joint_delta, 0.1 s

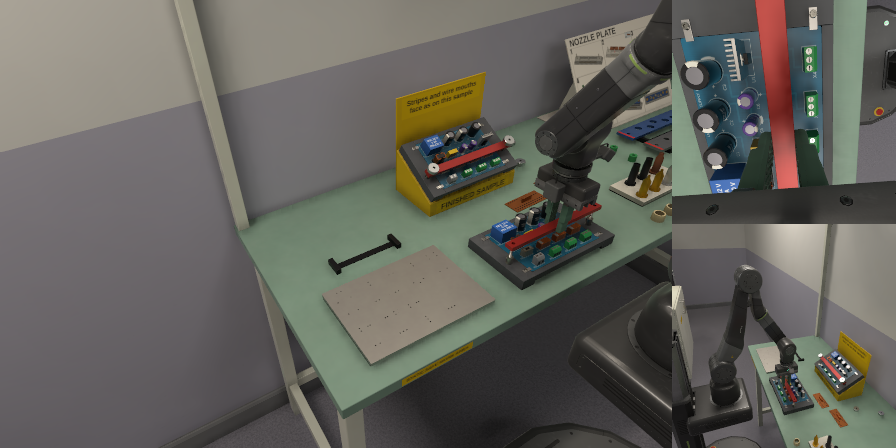R joints -3 27 120 0 33 93, 370 -49 68, 0 0 -100, -100 1 0, 19. Torso joints 506. Base. Camera -99 684 693, 72 -33 -61, -48 -88 -8

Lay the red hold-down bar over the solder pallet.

R499499499499501502481 B500500500
